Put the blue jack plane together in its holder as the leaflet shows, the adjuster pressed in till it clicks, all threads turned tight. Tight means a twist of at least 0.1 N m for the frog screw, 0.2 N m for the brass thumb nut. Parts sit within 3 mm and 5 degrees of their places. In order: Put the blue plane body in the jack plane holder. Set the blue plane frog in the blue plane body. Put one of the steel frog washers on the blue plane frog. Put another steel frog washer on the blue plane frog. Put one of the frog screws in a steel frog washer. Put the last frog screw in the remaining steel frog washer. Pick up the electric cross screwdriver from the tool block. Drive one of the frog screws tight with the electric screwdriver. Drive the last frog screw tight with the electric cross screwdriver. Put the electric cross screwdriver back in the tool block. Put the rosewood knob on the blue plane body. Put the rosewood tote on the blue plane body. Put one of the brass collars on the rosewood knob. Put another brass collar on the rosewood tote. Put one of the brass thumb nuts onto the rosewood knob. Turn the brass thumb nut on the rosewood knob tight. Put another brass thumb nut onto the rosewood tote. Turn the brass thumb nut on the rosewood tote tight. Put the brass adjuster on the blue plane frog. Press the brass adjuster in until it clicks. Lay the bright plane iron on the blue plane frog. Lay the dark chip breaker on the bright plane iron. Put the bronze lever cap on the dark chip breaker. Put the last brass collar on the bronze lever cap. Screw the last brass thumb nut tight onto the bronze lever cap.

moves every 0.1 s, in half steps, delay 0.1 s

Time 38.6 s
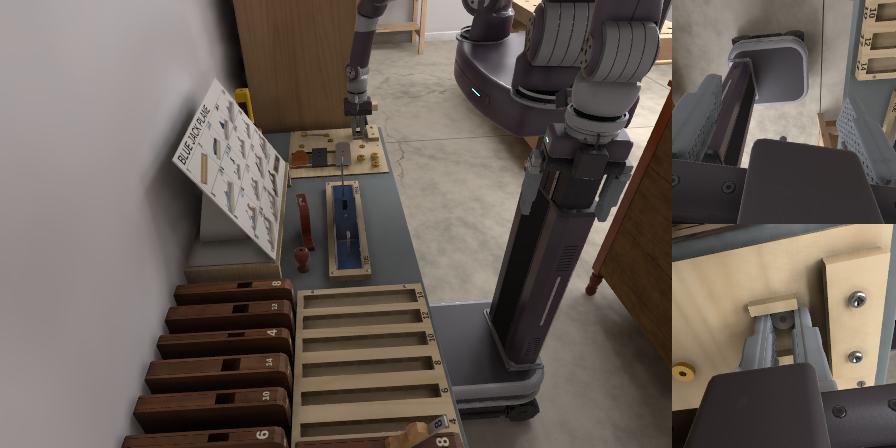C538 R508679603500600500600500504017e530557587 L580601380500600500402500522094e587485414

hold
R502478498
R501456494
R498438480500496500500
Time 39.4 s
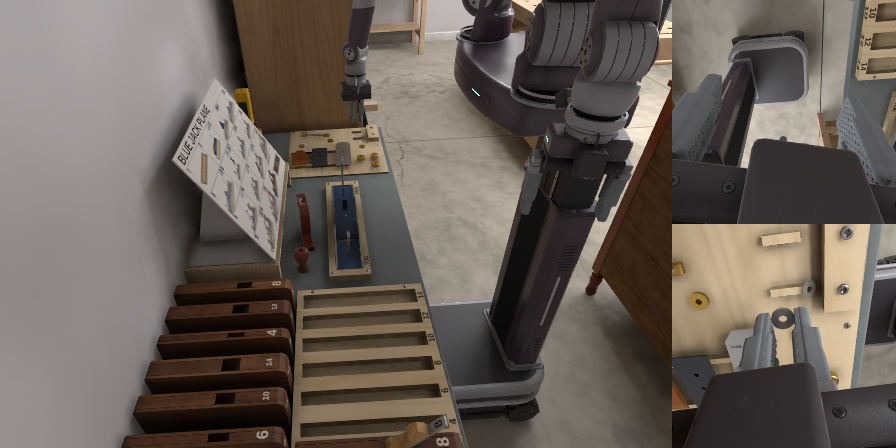C538 R506658592499600501599501516017e528535579 L580601380500600500402500522094e587485414

R498438418498466498500
R499446416498464498500
R501450413498462500500
R503454411498464500500
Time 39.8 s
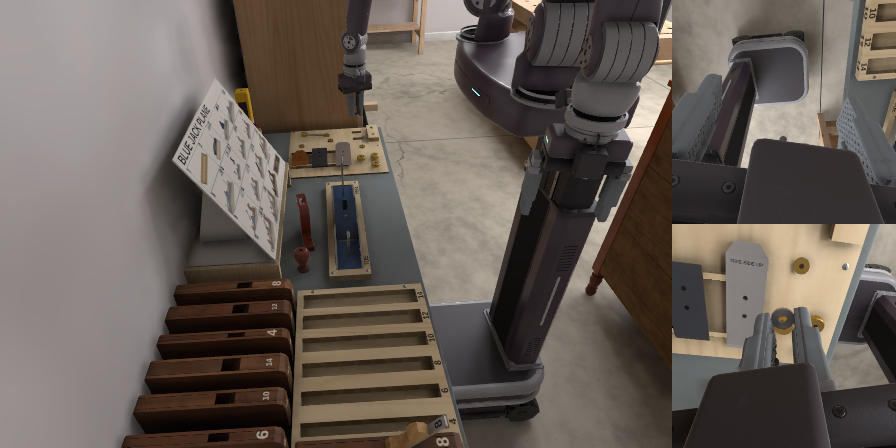C538 R506646573499600501591500542017e527522565 L580601380500600500402500522094e587485414

R505458409498464498500
R504462407498464498500
R502466405498464498500
R502472403496464500500
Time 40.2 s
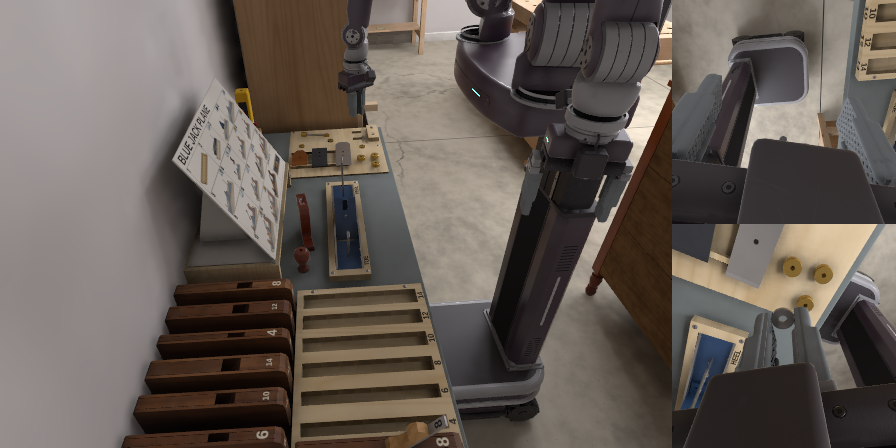C538 R506637552500600501576500565017e528513549 L580601380500600500402500522094e587485415

R502476403492464501500
R502480401490464499500
R498484402490464499500
R496490402488464501500
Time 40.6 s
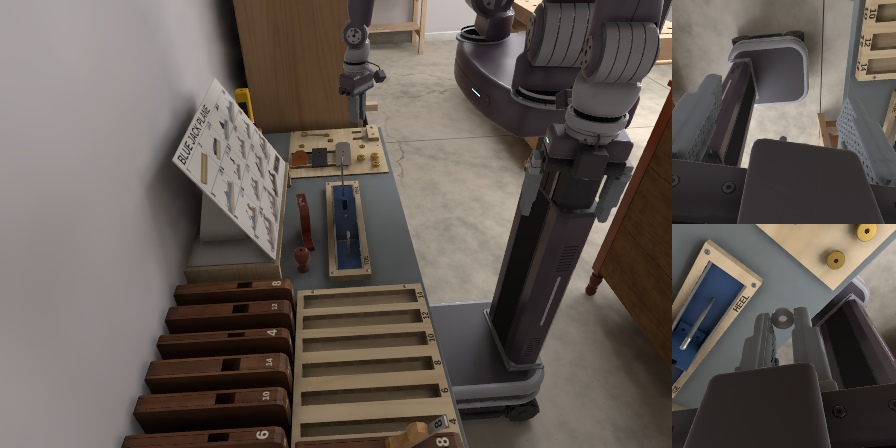C538 R506633533500600497559503581017e529510539 L580601379500600500402500522094e587485415

R492494400488464503500
R488500403488466503500
R486508403488466503500
R480518406488464503500
